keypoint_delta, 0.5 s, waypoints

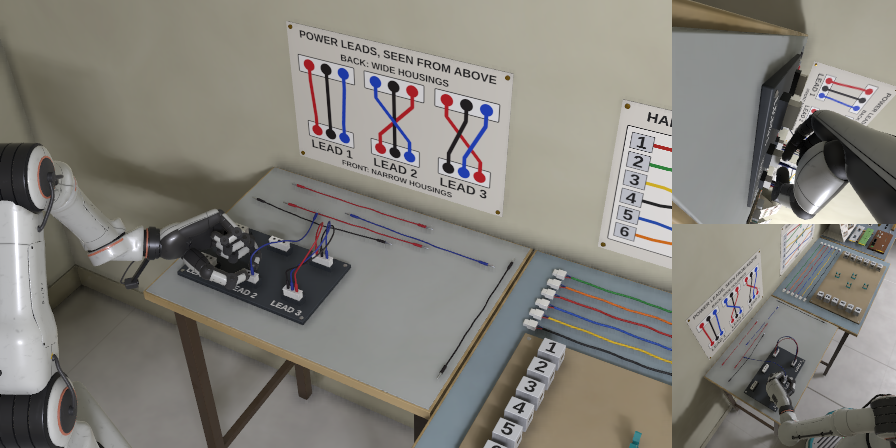R -235 1202 1302, 83 35 -44, 49 -5 87, 3, tips 24 50 155, 25 85 157, 9 63 94, -15 59 82, -31 58 74. Base. Camera 2030, -4 64 77, 100 6 0

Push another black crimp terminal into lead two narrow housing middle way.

R480473517498498495503498503t501498500i500501500m499499511r501498510l501498507 B500500500
